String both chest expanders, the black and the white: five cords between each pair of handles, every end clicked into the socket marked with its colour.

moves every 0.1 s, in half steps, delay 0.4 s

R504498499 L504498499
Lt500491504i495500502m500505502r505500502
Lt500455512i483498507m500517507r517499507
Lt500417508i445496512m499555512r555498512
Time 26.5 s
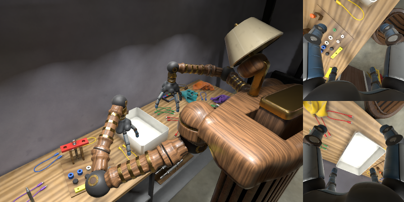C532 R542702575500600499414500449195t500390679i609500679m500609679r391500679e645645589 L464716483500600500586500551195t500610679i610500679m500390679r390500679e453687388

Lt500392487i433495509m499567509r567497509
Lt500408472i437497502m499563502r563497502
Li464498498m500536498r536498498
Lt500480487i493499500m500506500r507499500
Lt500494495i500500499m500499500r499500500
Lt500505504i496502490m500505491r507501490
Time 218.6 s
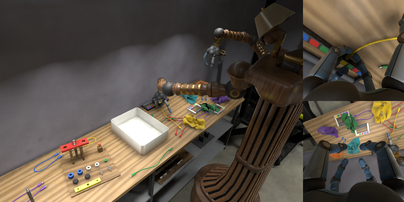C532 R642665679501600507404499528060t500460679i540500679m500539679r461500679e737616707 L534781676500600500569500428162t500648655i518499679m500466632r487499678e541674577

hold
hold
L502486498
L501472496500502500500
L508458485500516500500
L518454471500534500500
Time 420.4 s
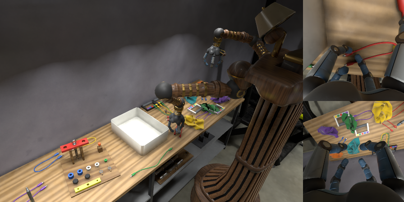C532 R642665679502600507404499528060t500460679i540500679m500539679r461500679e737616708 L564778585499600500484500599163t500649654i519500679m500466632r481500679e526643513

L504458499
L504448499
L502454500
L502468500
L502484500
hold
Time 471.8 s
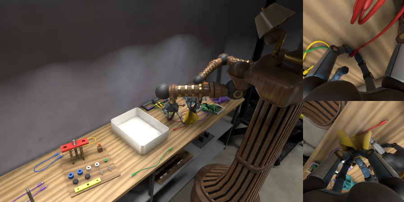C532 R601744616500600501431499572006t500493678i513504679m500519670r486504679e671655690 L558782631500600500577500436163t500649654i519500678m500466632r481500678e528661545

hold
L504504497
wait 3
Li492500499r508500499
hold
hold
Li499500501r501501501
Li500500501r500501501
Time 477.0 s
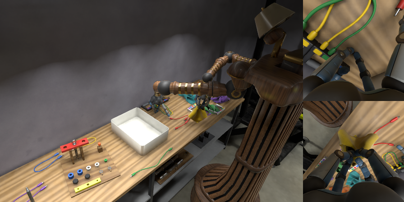C532 R620741623501600500431500572006t500493678i513504679m500519670r486504679e687652699 L525781657500600500577500436163t500649654i512502683m500466632r489502683e533664563

Lr504500499
R504498499500500502500 Li497500499r504500499
Lr505500498
hold
R502500500
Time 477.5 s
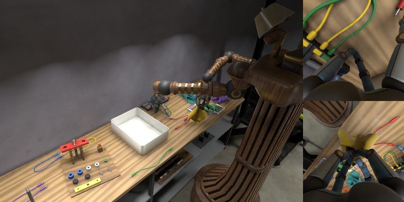C532 R620741623501600500431500572006t500493678i513504679m500519670r486504679e687652699 L525781657500600500577500436163t500649654i508502682m500466632r491502682e533664563

L502494500
L502484500
L507466495499498496500
L515452490495494491500
L525454480489490481500e500490500
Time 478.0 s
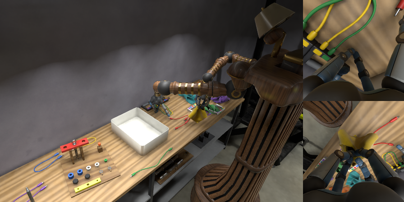C532 R620741623500600500431500572006t500493678i513504679m500519670r486504679e688652700 L525781657500600500577500436163t500649654i509502683m500466632r492502683e533664563

L539470474486484472500e503504508
L544486467483480464500
L547496465482480460500
L549498464482478460500
L549500464482478462500
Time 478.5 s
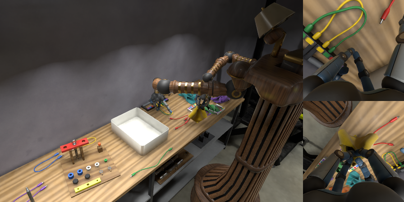C532 R620741623500600500431500572006t500493678i513504679m500519670r486504679e688652700 L530771653511599495580489441163t500649654i509502683m500466632r492502683e531661560

L549500462480480462500e515544504
L549500462480480461500e515542508
L549500464482480460500
L547502463482480462500
L542500468483482468500
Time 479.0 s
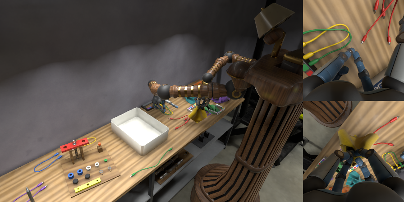C532 R620741623500600500431500572006t500493678i513504679m500519670r486504679e688652700 L545770642550585485578448464163t500649654i509502683m500466632r492502683e533671558

L531500477488486475500
L520498487494492485500
hold
L504498497
hold
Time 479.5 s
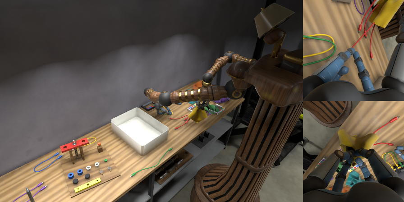C532 R620741623500600500431500572006t500493678i513504679m500519670r486504679e688653700 L556770634575564485563424485163t500649654i509502683m500466632r492502683e535681555

hold
hold
hold
hold
hold
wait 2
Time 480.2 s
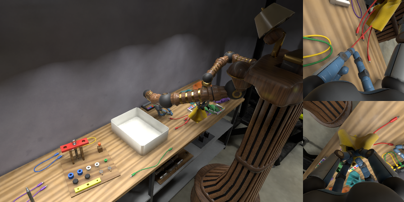C532 R620741623500600500431500572006t500493678i513504679m500519670r486504679e688653700 L558770633578561485559420488163t500649654i509502683m500466632r492502683e536684554

L508500499501500510500
L514500498503502520500
L519500495506502529500e480464473
L523504495510502539500
L525504494511504545500
L527504494509504547500
L528506496509502545500
L526510496510502539500e490456503
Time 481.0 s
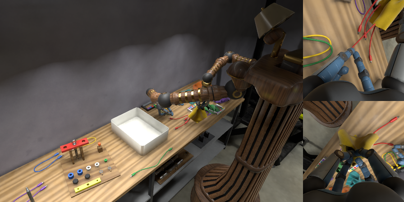C532 R620741623500600500431500572006t500493678i513504679m500519670r486504679e688653700 L560771633569571486570430486163t500649654i509502683m500466632r492502683e533679549

L518516497508502525500e496474511
L508522499504502512500
L504524497
L502522498
L502520498
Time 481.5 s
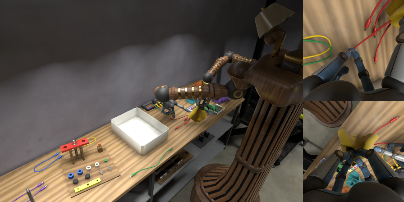C532 R620741623500600500431500572006t500493678i513504679m500519670r486504679e688653700 L566775632531595492592468478163t500649654i509502683m500466632r492502683e528663544

L502514500
L502508500i497499499
Li498498499
Li499498500
Li500498500
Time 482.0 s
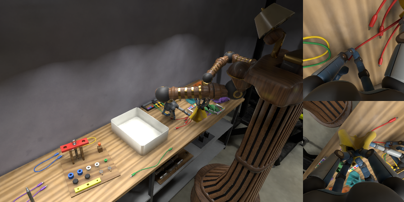C532 R620741623500600500431500572006t500493678i513504679m500519670r486504679e688653700 L566781631529596493593470477163t500649654i508503682m500466632r494503682e529667545

Li501498500
hold
hold
hold
hold
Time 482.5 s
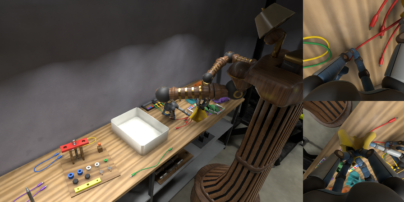C532 R620741623500600500431500572006t500493678i513504679m500519670r486504679e688653700 L565781632529596493593471477163t500649654i506504682m500466632r493504682e529667545

hold
R510492501
R518488501 Li496498499
R524484500
R527482502
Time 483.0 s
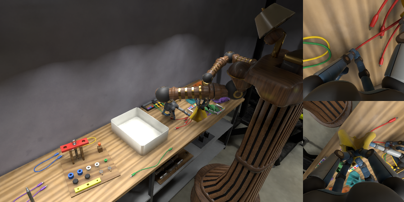C532 R620741623500600500431500572006t500493678i513504679m500519670r486504679e688653700 L566781632528596493593471477163t500649654i505504681m500466632r493504682e529667545

R527480502 Li494498497
R527480502e520486509 Li493499497
R528480500e520484509
R529480502e519488507
R529478502e522488509
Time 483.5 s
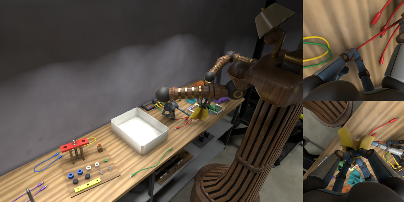C532 R625738623500600500431499572005t500494678i513504679m501518670r486505679e691651701 L566781632529596493593470477164t500649654i506504682m500466632r493504682e529667545

R529476502e522486509
R531476502e524482511
R531476502i455495463m499480487
R528476500 L495508497
R526480500m498478485 Li495496498
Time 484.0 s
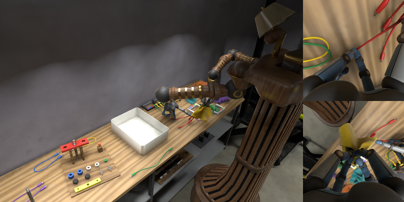C532 R632733624500600500431500572005t500494678i513505679m501519670r486505679e697647704 L566781632531595492592468478167t500653650i505507681m500466632r492508682e529667545

R518484501500500500500r546494463
Rm498475483
hold
R508492499
hold
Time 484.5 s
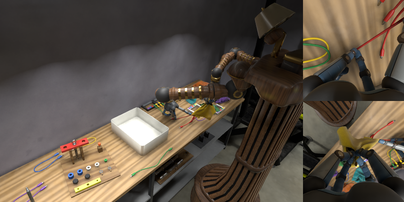C532 R637729624500600500430500572008t500495677i513506679m502522673r486506679e700645705 L567781632532594492592467479169t500654649i504508681m500466632r492510682e529668545

hold
hold
hold
hold
hold
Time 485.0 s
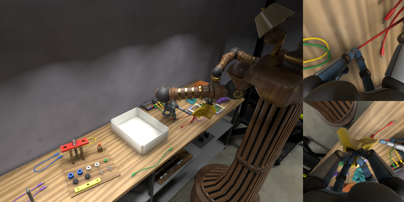C532 R637729624500600500430500572008t500495677i513506679m503522673r486506679e701645705 L567781632532594492592467479169t500654649i504509681m500466632r492511682e529668545

hold
hold
hold
hold
hold
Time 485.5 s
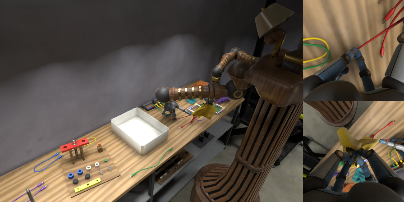C532 R637729624500600500430500572008t500495677i513506679m503522673r486506679e701645705 L567781632532594492592467479169t500654649i504509681m500466632r492511682e529668545

hold
hold
hold
hold
hold
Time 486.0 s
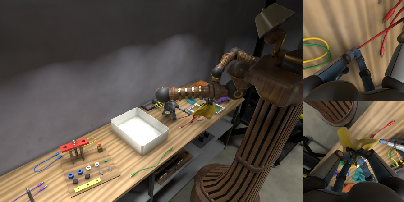C532 R637729624500600500430500572008t500495677i513506679m503522673r486506679e701645705 L567780632532594492592467479169t500654649i504510681m500466632r492511682e529668545

hold
hold
hold
hold
hold
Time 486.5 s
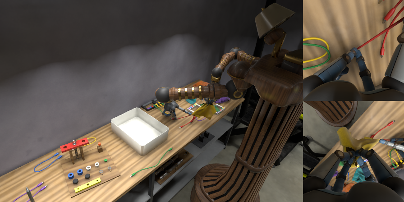C532 R637729624500600500430500572008t500495677i513506679m503522673r486506679e701645705 L567780632532594492592467479169t500654649i504510681m500466632r492511682e529668545

hold
hold
hold
hold
hold
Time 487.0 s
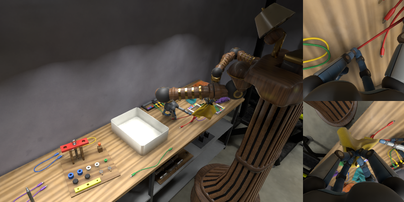C532 R637729624500600500430500572008t500495677i513506679m503522673r486506679e701645705 L567781632532594492592467479168t500654649i504510681m500466632r492511682e529668545

hold
hold
hold
hold
hold
hold
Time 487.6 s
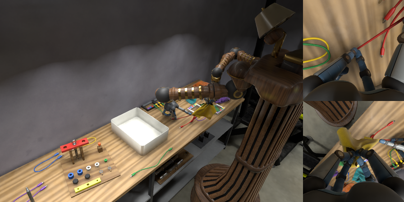C532 R637729624500600500430500572008t500495677i513506679m503522673r486506679e701645705 L567781632532594492592467479168t500654649i504510681m500466632r492511682e529668545

hold
hold
hold
hold
hold
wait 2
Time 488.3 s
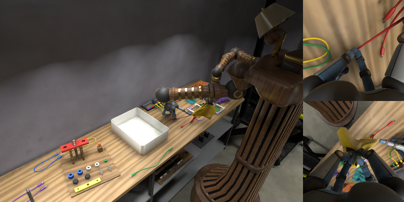C532 R637729624500600500430500572008t500495677i513506679m503522673r486506679e701645705 L567781632532594492592467479168t500654649i504510681m500466632r492511682e529668545

hold
hold
hold
hold
hold
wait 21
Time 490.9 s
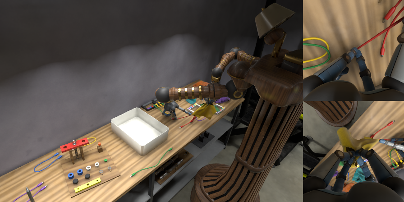C532 R637729624500600500430500572008t500495677i513506679m503522673r486507679e701645705 L567781632532595492592467479168t500653650i504511681m500466632r492512682e529668545

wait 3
R508492501 L493512497
R510492501 L493514497
R510494501
R510494501
R512492502
R513492504
R515492504
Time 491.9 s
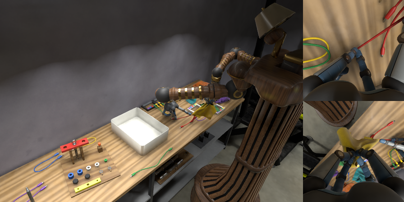C532 R638729624500600500430500572008t500495677i513506679m503522673r486507679e701645705 L567781632532594492592467479168t500653650i504511681m500466632r492512682e529668545

R517492504
R517492504
R516492502
R516492502
R514494502
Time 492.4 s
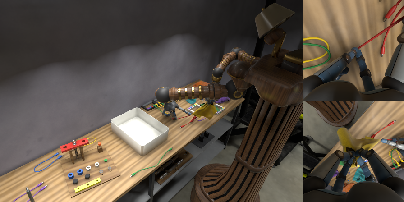C532 R639729625500600500430500572008t500495677i513506679m503523673r486507679e703645706 L567781632532594492592467479168t500653650i504512681m500466632r492513682e529668545

R514496502 L495512497
R517496504
R517494504
R516494502
R516494500
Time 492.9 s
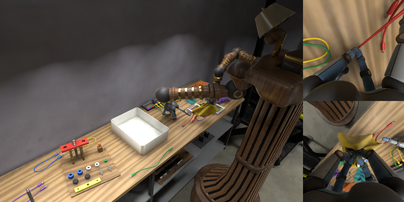C532 R641729626500600500430500572008t500495677i513506679m503523673r487507679e705645706 L567781632530595492592469478164t500649654i504513681m500466632r493514682e529668545

R514492500
R514492500
R514494500
hold
Rm497474482
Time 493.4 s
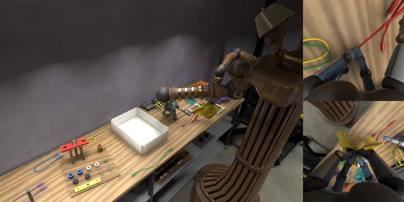C532 R643730627500600500430500572008t500495677i513506679m503523673r487507679e708645707 L567781632530595493592469477164t500649654i504514681m500466632r492515682e529667545

hold
hold
hold
hold
hold
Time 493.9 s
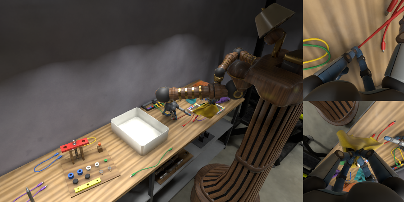C532 R644730627500600500430500572008t500495677i513506679m503523673r487507679e708645707 L567781632530595493592469477164t500649654i505515681m500466632r492515682e529667545

hold
hold
hold
hold
hold
hold
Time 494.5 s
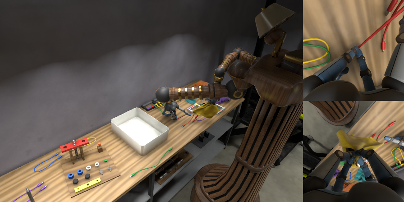C532 R644730627500600500430500572008t500495677i513506679m503523673r487507679e708645707 L567781632530595493592469477164t500649654i505515681m500466632r492515682e529667545

R512492498
R514490500 L492514497
R514490500
R516492500
R516490500
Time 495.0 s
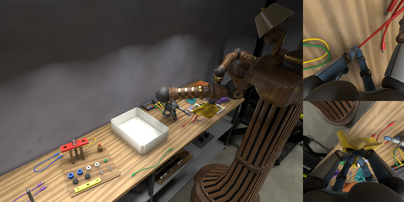C532 R644730627500600500430500572008t500495677i513506679m503523673r487507679e708645707 L567781632530595493592469477164t500649654i506515681m500466632r492515682e529667545

R518488499
R518488499t500527479
R518490499
R518490499
R520490499
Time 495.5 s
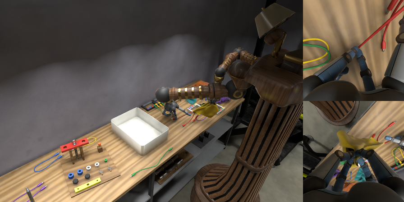C532 R645730627500600500430500572009t500495677i513506679m504524673r487507679e710645708 L567781632530595493592469477164t500649654i506515681m500466632r492516682e529668545

R520488499
R518488499
R518490499
R516490498
R514490498
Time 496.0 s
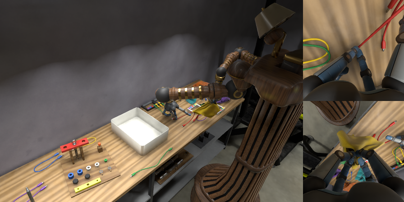C532 R647729628500600500430500572008t500496676i513507679m504524673r487508679e711645708 L567781632530595493592469477164t500649654i506516681m500466632r492516682e529668545

R514490498
hold
hold
hold
hold
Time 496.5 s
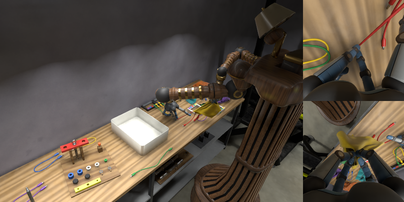C532 R648728628500600500430500572008t500496676i513507679m504523673r487508679e713644708 L567781632530595493592469477163t500649654i507523680m500466632r489510683e529668545

hold
hold
hold
hold
hold
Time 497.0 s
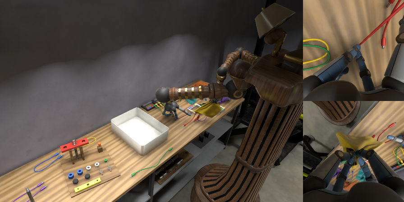C532 R649728628500600500430500572008t500496676i513507679m504523673r487508679e713644708 L567781632531595493592469477163t500649654i506524680m500466632r489510683e529668545

hold
hold
hold
hold
R498494498e496488501
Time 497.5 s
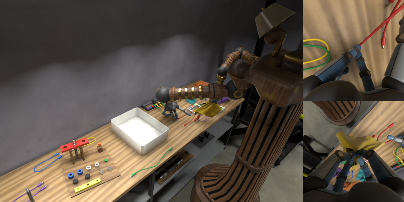C532 R649728628500600500430500572008t500496676i513507679m504523673r487508679e713644708 L567781632531595493592468477163t500649654i506525680m500466632r489509683e529668545

R485494496e483492496
R473494494e473496494
R463494493e464498491
R457496494 L492512497
R457498494
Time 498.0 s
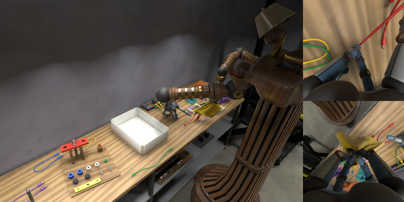C532 R648728628500600500430500572008t500496676i513507679m504523673r487508679e712643708 L567781632531595492592469477163t500649654i506525679m500466632r489509683e529668545

R459500494 L493510497
R457500494 L493508497
R455500495
R457500494 L496510499
R456500492e463498485
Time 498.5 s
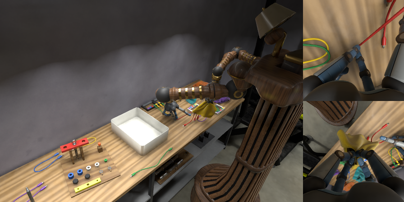C532 R638727626500600500430500572007t500496677i512507679m502523673r488509679e703644706 L567781632530595492592469477163t500649654i506522680m500466632r490508683e529668545

R457500494
R457498494
R459500494t500527479
R465500495
R475500496
